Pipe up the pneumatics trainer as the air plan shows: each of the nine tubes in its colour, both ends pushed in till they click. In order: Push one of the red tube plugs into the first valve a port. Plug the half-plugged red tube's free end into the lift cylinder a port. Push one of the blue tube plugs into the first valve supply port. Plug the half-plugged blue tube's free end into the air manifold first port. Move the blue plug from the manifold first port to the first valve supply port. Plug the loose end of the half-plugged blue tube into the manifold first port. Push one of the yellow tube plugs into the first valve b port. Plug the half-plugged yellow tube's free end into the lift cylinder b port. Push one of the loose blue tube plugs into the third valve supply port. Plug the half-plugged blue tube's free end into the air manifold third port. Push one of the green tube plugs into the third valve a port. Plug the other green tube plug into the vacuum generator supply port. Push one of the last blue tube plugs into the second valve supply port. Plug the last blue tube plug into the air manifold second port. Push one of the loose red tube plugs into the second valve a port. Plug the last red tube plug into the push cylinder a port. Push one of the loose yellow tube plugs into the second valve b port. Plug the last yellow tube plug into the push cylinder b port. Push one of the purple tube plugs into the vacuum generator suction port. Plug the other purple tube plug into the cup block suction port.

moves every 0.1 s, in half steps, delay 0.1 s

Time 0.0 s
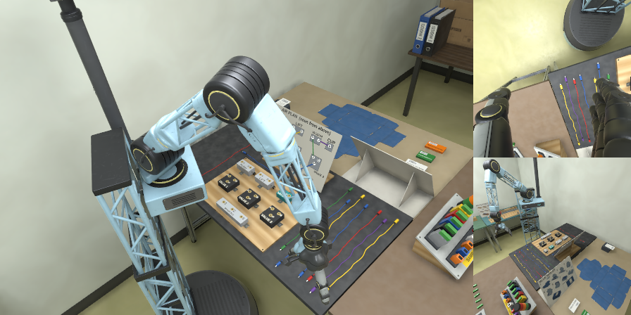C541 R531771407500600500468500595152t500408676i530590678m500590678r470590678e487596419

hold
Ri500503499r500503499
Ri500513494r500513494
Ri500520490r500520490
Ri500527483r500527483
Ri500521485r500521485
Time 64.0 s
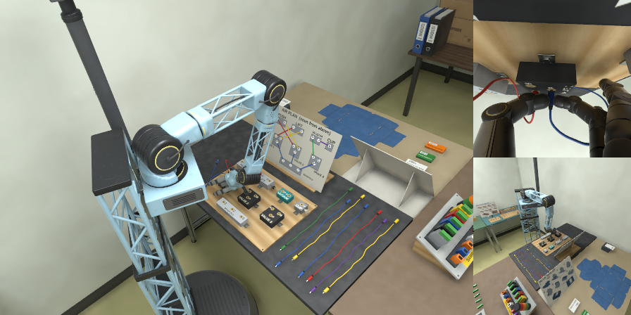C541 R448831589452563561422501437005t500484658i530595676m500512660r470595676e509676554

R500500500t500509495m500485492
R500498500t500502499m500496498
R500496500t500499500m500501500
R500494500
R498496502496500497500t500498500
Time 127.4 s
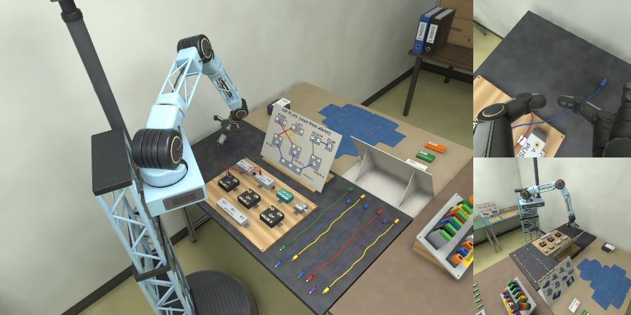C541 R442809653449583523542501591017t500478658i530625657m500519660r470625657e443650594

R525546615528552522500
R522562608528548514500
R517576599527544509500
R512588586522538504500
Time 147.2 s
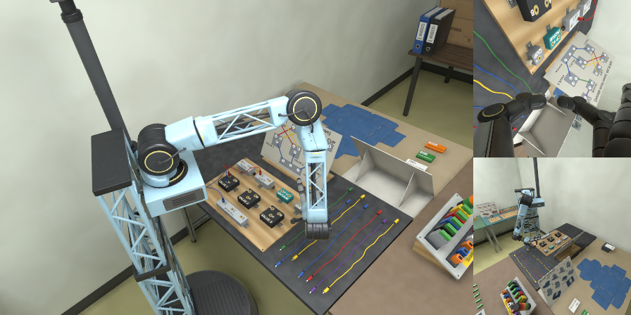C541 R553802509512550586486415552017t500478658i530624657m500519660r470621660e534664498

R602502497501556539500
R601506503503558537500
R596510510503558535500
R593512516506558534500
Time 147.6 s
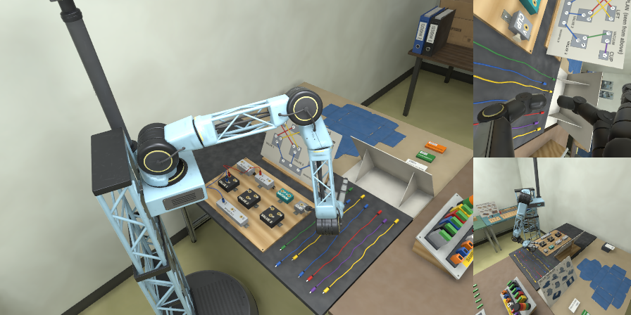C541 R577804509531555577536418544017t500478658i530624657m500519660r470621660e534660494

R589514523508560532500
R582518528512560533500
R575522533514558531500
R570528536516558532500
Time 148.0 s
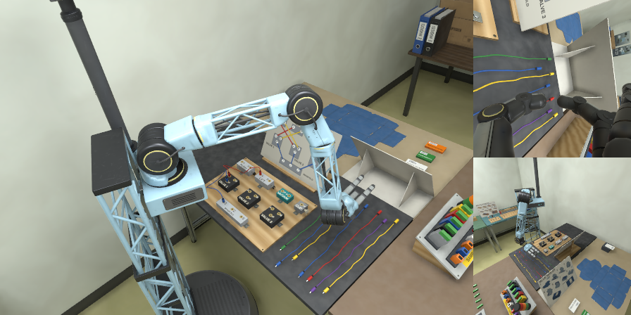C541 R596807514547558566568428515017t500478658i530624657m500519660r470621660e534659494

R564532539518556532500e500514512
R557536542521556530500
R550544546523556531500
R544552547524556531500
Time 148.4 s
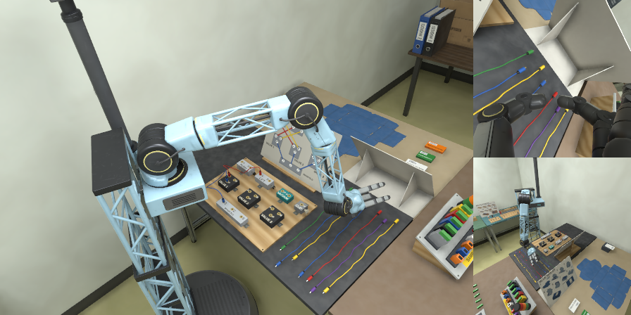C541 R608814521556561556580444480017t500478658i530624657m500519660r470621660e534662494

R537564552527554530500
R531572559529552528500
R521578569528548526500
R514576576524542521500e493574535
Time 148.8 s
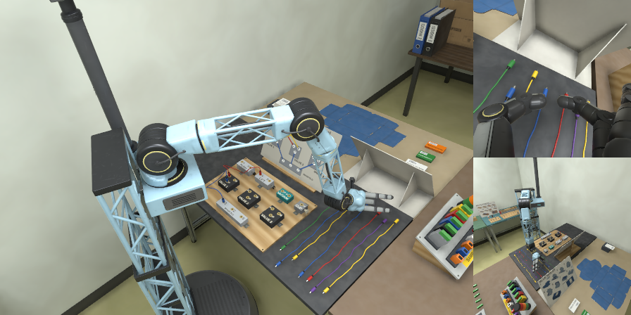C541 R617829533563563546573473437017t500479658i530624657m500519660r470621660e535677493

R504564574515530515500
R498550565509518508500
R493534546506510503500
R492522531
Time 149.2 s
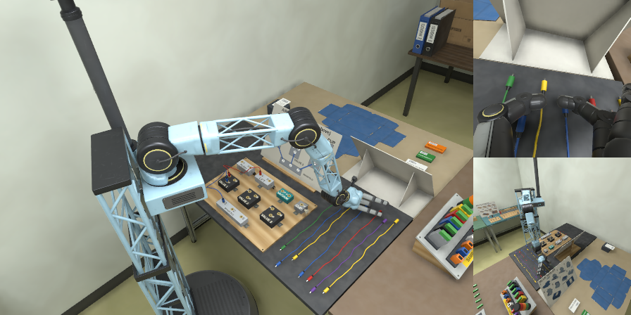C541 R618839545564564542564485425017t500478658i530624657m500519660r470621660e534687499

R495510517
hold
hold
R500500500
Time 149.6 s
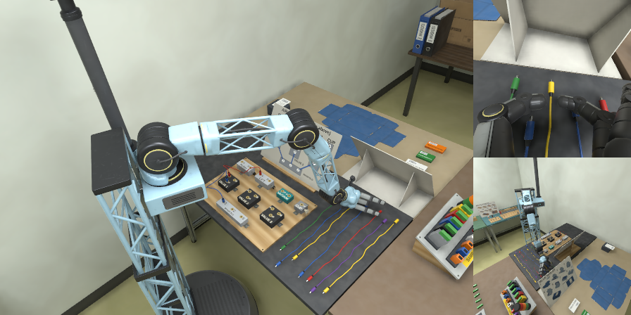C541 R617841548565564542563485424017t500479658i530624657m500519660r470621660e533690502

hold
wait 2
R502500502
R506500503
R509502506
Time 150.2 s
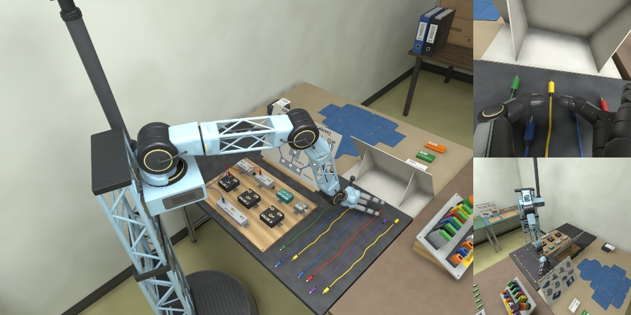C541 R617841548565564542563485424017t500479658i530624657m500519660r470621660e533690502

R511500506
R509500506
R509500506r500505495
R509502506
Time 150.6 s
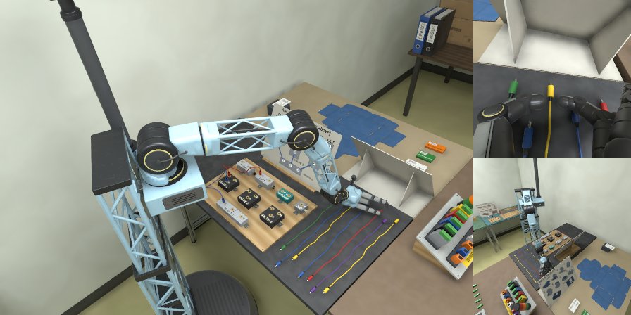C541 R619841549565564542563485424017t500479658i530624657m500519660r470621660e533691502

R509502506
R507504505
R505506505r500503498
R505508505r500505495
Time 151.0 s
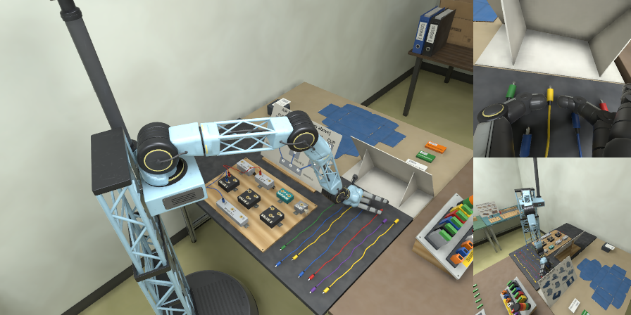C541 R621842550565564542563485424017t500479658i530624657m500519660r470622660e533693502

R504510503r500503497
R502512500r500501499
R500510500
R500500500
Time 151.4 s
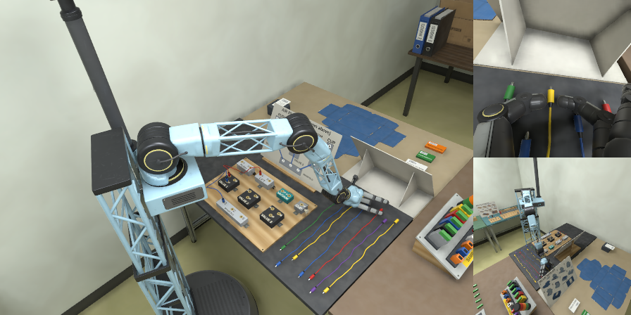C541 R622844551565564542563485424016t500479657i530624657m500519660r470626656e532696502

Rr500498502
hold
hold
R500500500t500500501r500498502
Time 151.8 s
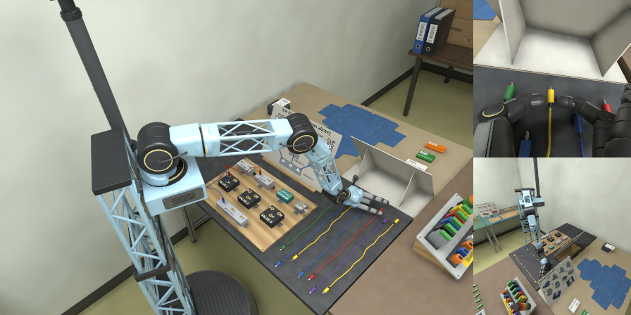C541 R621844551565564542563485424016t500479657i530624657m500519660r470626656e532695502

hold
Rt500501500m500499500
Rt500505500m500495500r500499501
hold
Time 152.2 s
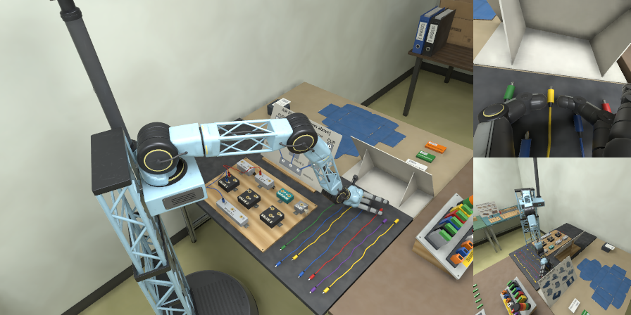C541 R621844551565564542563485424016t500479658i530624657m500519660r470625657e532695503

Rm500495500
Rt500504500m500495500
Rm500495500
Rt500499500m500499500
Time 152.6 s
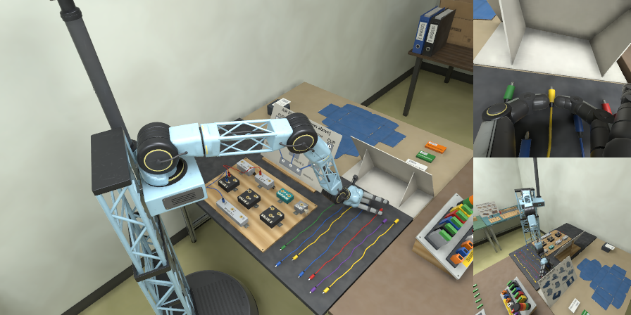C541 R621844551565564541563485424005t500484658i530624657m500513660r470625656e532695503

Rt500503497i500497502m500493495r500498502
Rt500508494i500493506m500486490r500494505
R500500500t500512492i500492506m500481487r500490508
Rt500513492i500492506m500479487
